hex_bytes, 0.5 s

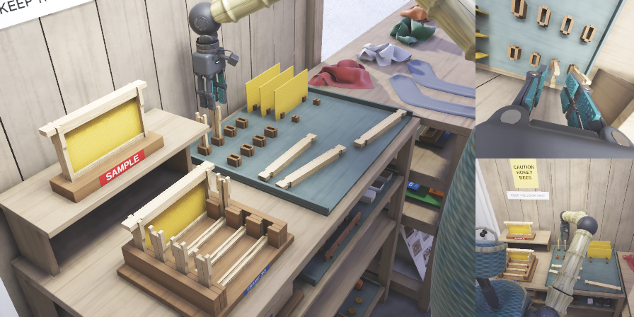R -103 596 1227, 1 100 -1, -59 0 -81, 36. Base. Camera 1614, -3 55 84, 100 5 0

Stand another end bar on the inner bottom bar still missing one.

7FB8009617FF802817AE5800800800
